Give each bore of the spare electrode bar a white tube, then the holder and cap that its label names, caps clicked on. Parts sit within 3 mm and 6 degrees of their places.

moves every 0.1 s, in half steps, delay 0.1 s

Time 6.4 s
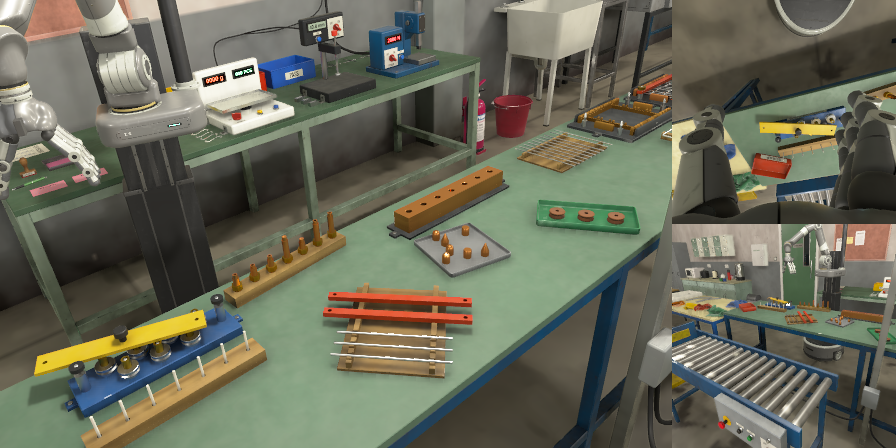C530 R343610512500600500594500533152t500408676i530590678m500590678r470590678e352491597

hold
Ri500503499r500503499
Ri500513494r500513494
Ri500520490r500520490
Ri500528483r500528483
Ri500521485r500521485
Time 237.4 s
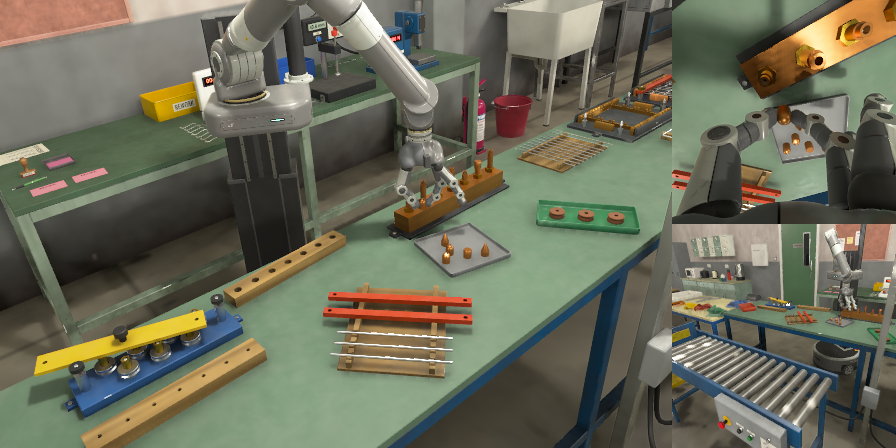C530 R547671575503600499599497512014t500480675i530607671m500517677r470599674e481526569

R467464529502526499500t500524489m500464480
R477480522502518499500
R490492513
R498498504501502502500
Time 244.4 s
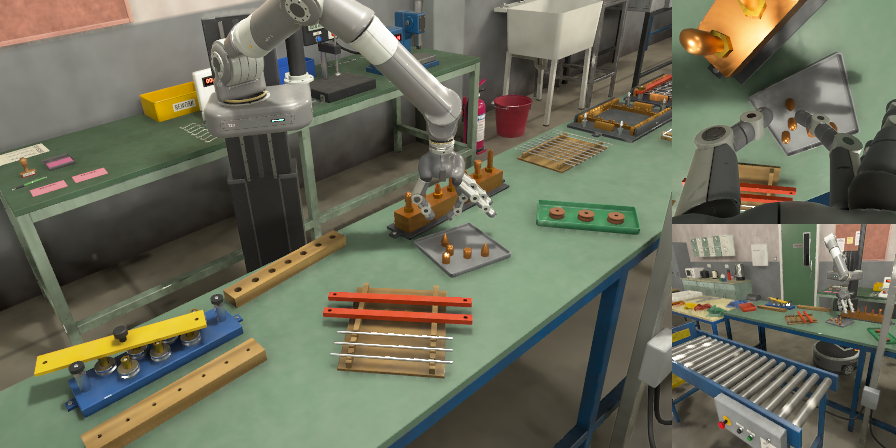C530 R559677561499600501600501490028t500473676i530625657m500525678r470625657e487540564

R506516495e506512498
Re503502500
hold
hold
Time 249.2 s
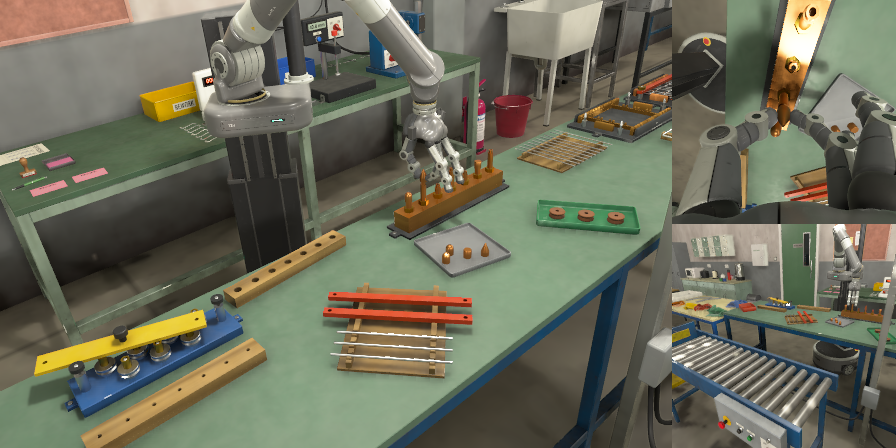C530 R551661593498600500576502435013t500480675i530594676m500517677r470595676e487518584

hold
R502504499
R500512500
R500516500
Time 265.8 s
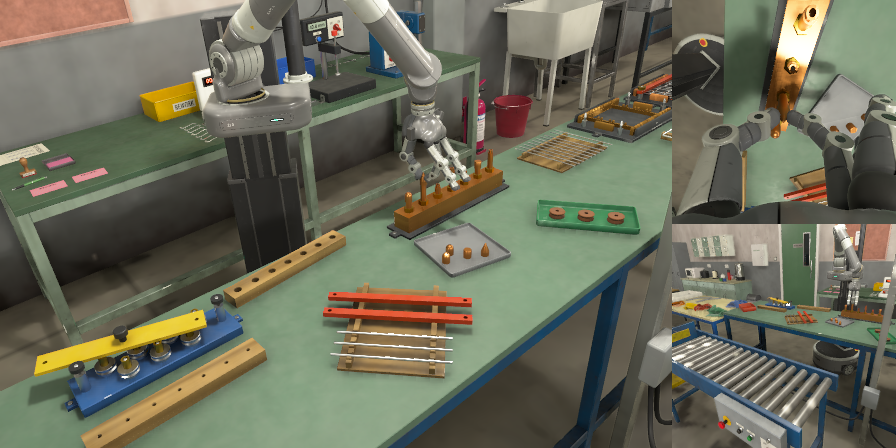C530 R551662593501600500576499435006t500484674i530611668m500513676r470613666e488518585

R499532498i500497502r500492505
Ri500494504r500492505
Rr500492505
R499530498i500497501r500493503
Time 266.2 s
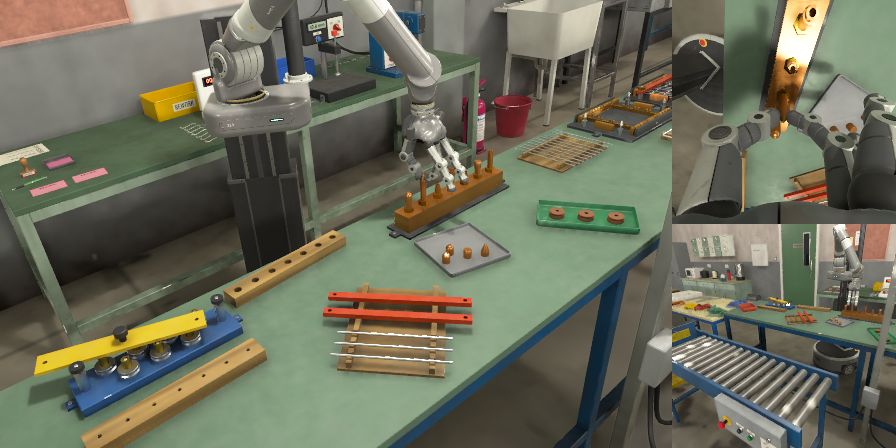C530 R551662593501600500576499435006t500484674i530605672m500513676r470603673e488518585

R499520498
R500510500t500518493i500501499m500472487r500499500
R500504500t500506498i500501500m500490497r500502499
R500500500t500499500i500500501m500501500r500503499
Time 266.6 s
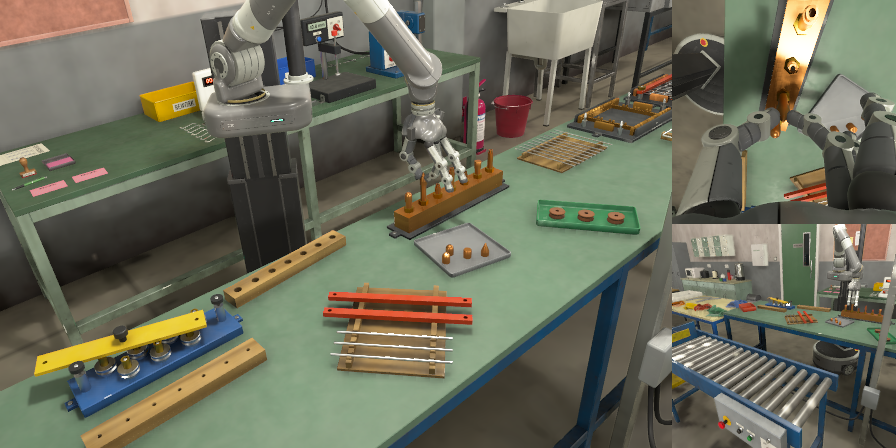C530 R551662593500600500576500435007t500483674i530604672m500513676r470597675e487518585

R500500500t500498500m500502500
Rt500497499m500503499
R500510500t500497499m500503499e503506490
R498516501t500501500i500520484m500497499r500524483
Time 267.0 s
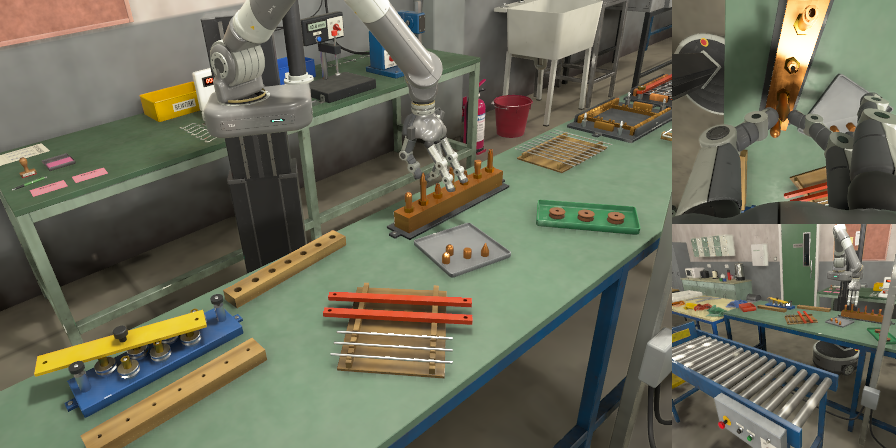C530 R551662593500600500576500435012t500480674i530604673m500516676r470600674e487518585

R499514498t500512497i500518487m500481494r500519488
Rt500521492i500511492m500468485r500507495
Rt500525489i500499501m500465481r500492506
Ri500493505m500465481r500492506
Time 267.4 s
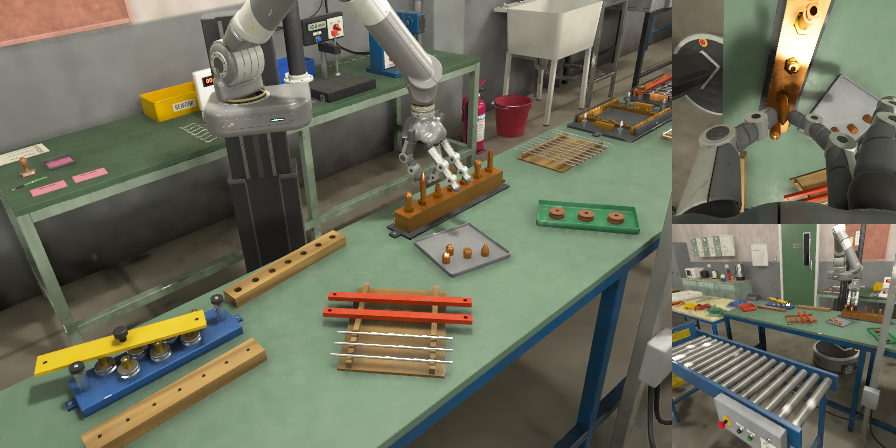C530 R551664593500600500576500435012t500480675i530619662m500515676r470618663e488519584

Ri500492506r500492505
Ri500494504r500493505
Ri500494504r500493504
hold
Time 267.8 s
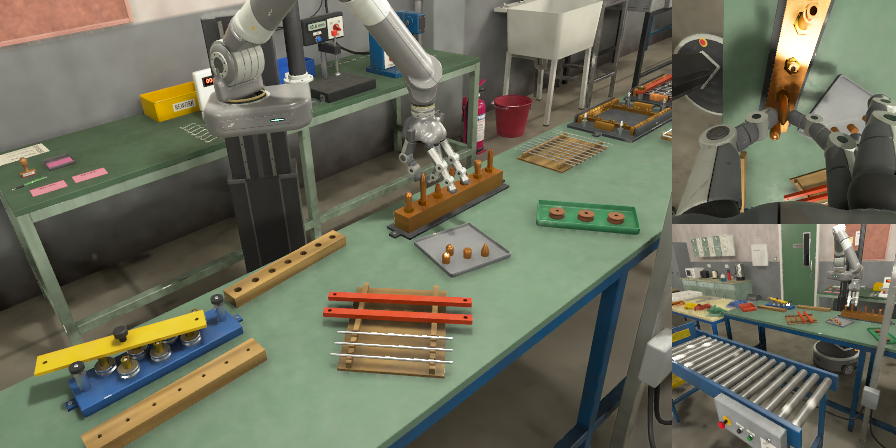C530 R551664593500600500576500435011t500481674i530610669m500515676r470606671e488519584

Ri500496503r500499501
Ri500497502r500497501
Ri500499501r500498501
Ri500502499r500501499
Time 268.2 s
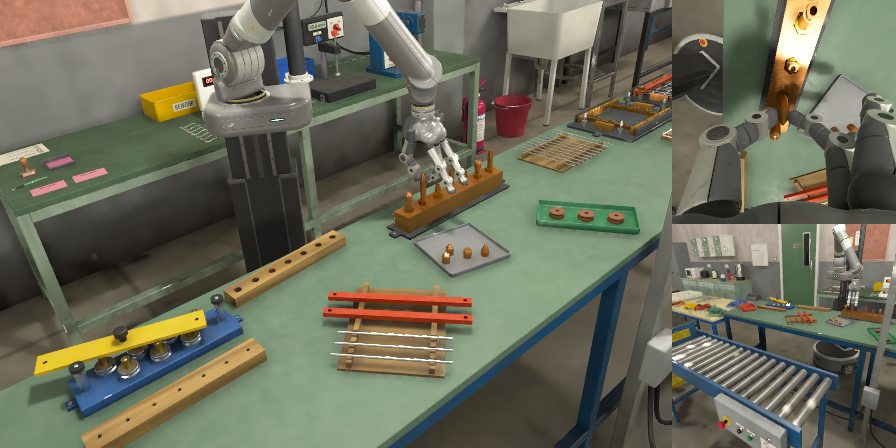C530 R551664593500600500576500435011t500481674i530605672m500515676r470601674e488519584

R500504500i500502499r500498501
R500490500
R498470501
R498454501
R501450502500502500500
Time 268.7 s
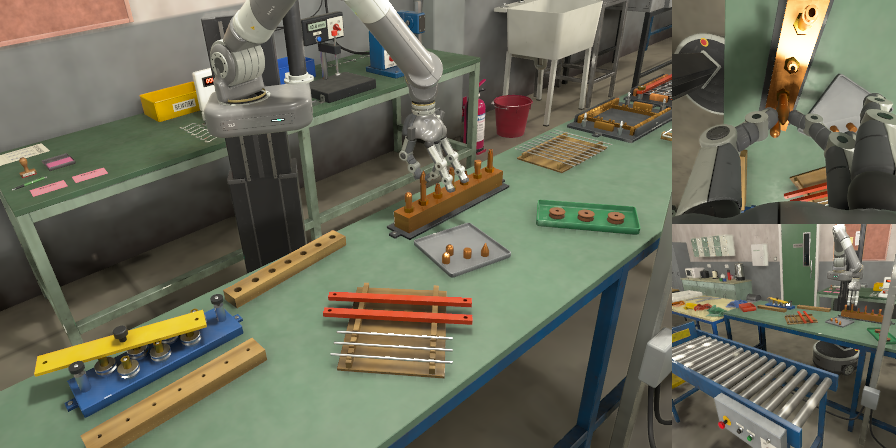C530 R551661593500600500576500435011t500481674i530607671m500515676r470599675e486517584

R518468514500506500500
R537490530500512500500
R557506547500520500500
R572514561499526498500
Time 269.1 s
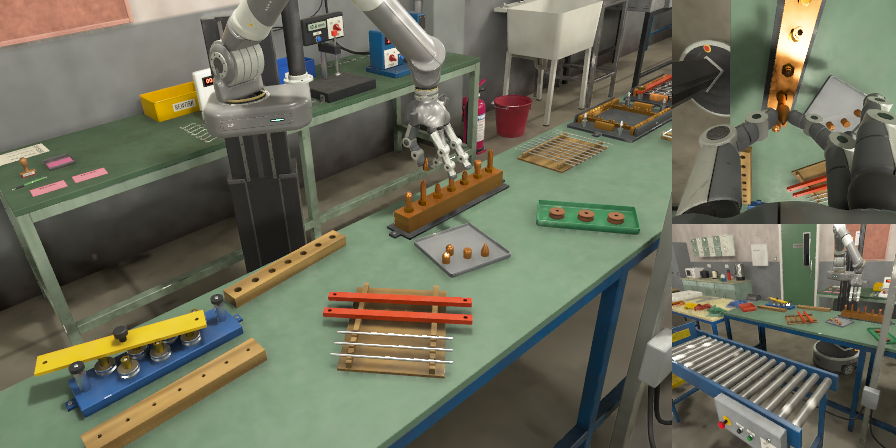C530 R555654596501600500573499432011t500481674i530607671m500515676r470599675e486515587

R579518566496528498500
R578520565497530500500
R572522561499530498500
R565524554498526497500
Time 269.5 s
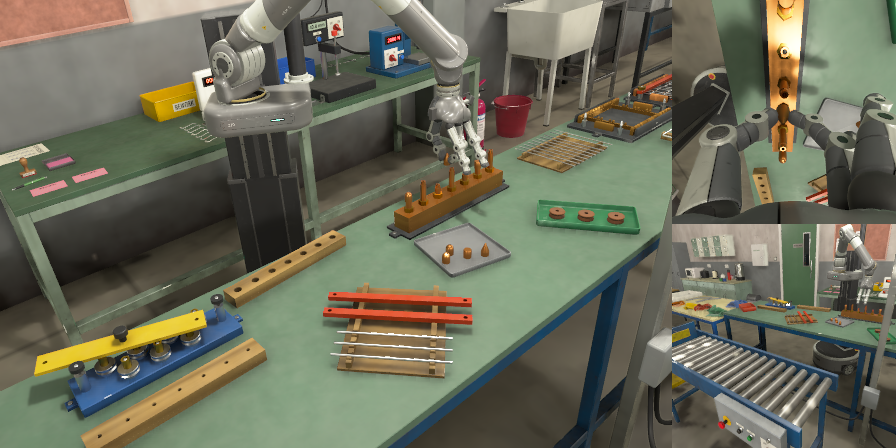C530 R572657610500600498556499417011t500481674i530607671m500515676r470599675e499523597

R546524538498520497500
R528520524500514497500
R512510509500506497500
hold
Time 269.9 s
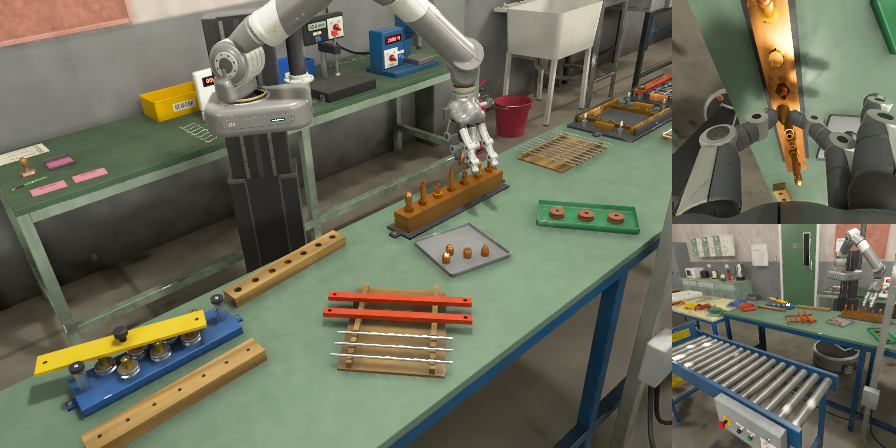C530 R583663619500600497542497409011t500481674i530607671m500515676r470599675e508531604

hold
hold
R501504502494500505500
R502508503486500511500
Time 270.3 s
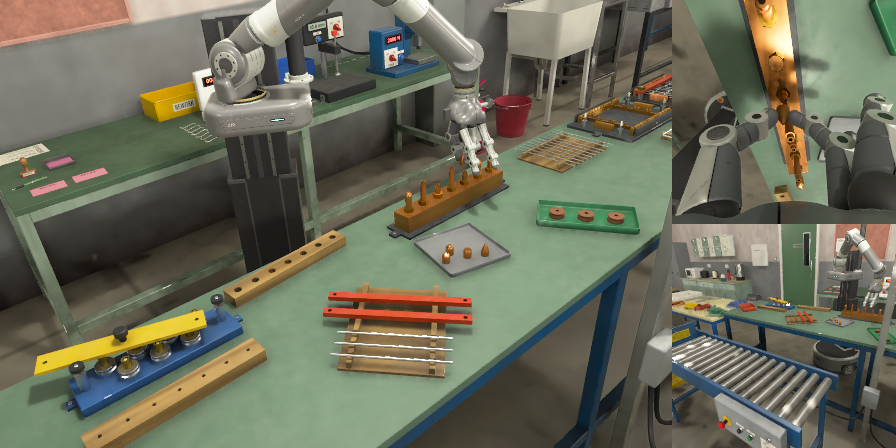C530 R584663619501600497542497409011t500481674i530607671m500515676r470599675e508531604

R503510508482500513500
R505510506482498513500
R507510502e519526523
R508514504497500502500e512522503
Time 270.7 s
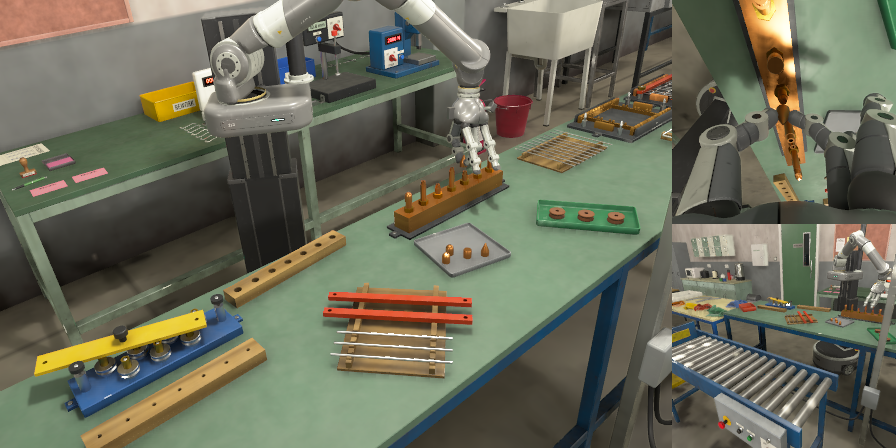C530 R584665620493599487542491410011t500481674i530607671m500515676r470599675e514536613

R506516501
R501518502
R498516501
R497516500
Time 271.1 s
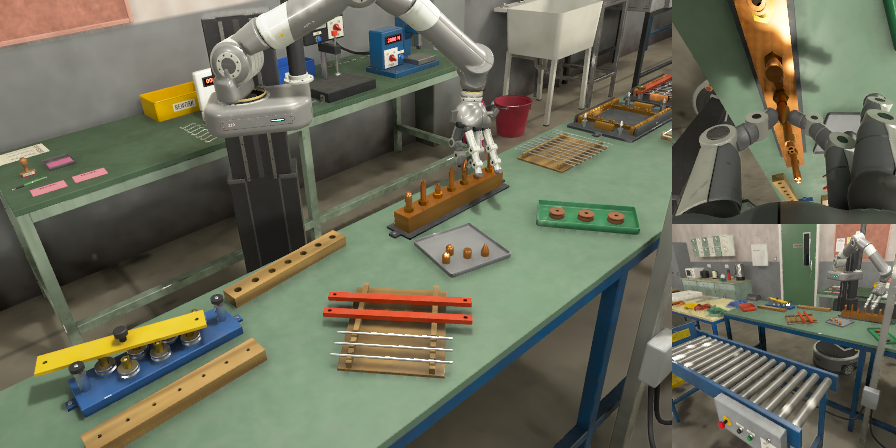C530 R586669620491598484543490410011t500481674i530607671m500515676r470599675e516540613

R499512498
hold
hold
Rt500518492m500473487r500499500
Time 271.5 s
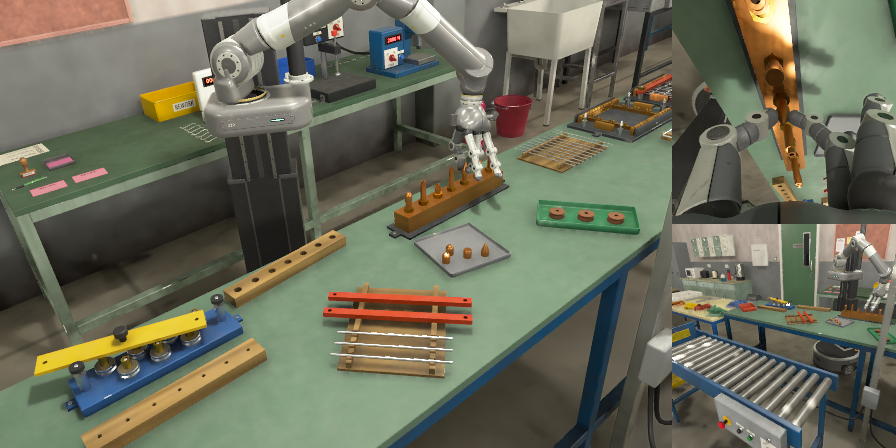C530 R586671620491598484543489410011t500481674i530607671m500515676r470599675e516541613

Rt500506498m500490497
Rt500499500m500501500r500501500
Rt500498500m500502500r500501500
hold
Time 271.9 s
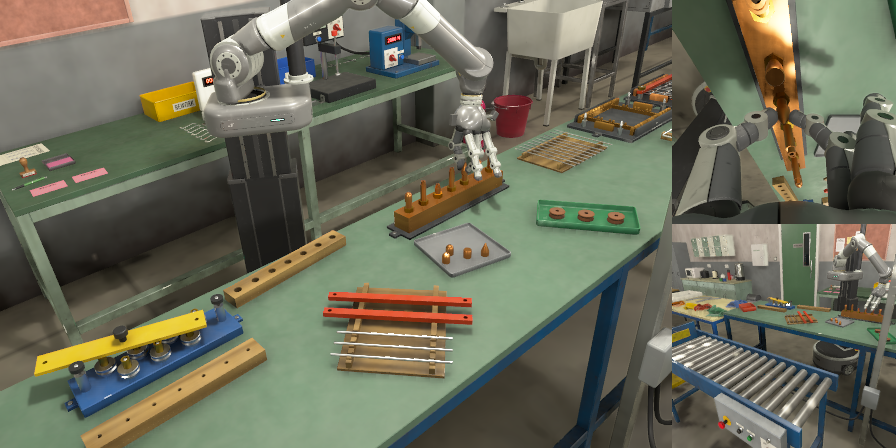C530 R585671620491598484543489410014t500480675i530607671m500517677r470599675e516541613

hold
hold
Rm500499499
R498498501502500499500m500498499
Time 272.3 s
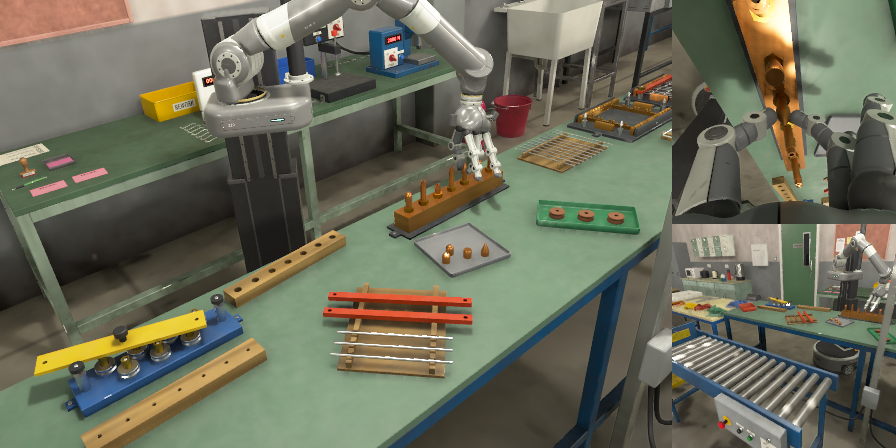C530 R585671620491598484543489410017t500478675i530607671m500518677r470599675e516541613

R499496498514500492500
R498494497527502485500t500501500i500517486m500497499r500525482
R497490492523502488500t500511496i500515489m500482493r500520487
R498490494512500493500t500520492i500507495m500470485r500508494
